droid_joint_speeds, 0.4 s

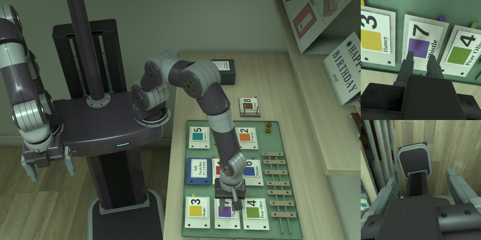R joints -14 -2 2 124 0 55 14, 327 -123 308, 0 0 -100, 0 -100 0, 94. L joints 32 31 31 95 0 24 134, 378 389 62, -1 0 -100, 23 97 -1, 28. Torso joints 718. Base. Camera 1040 133 1122, -72 12 -69, 18 98 -3

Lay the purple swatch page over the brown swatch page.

[0.00, 0.00, 0.00, 0.00, 0.00, 0.00, 0.00, 0.00, -0.01, 0.06, 0.01, -0.04, 0.00, -0.03, 0.01, 0.28, 0.000, 0.000, 0.000, 0.000]
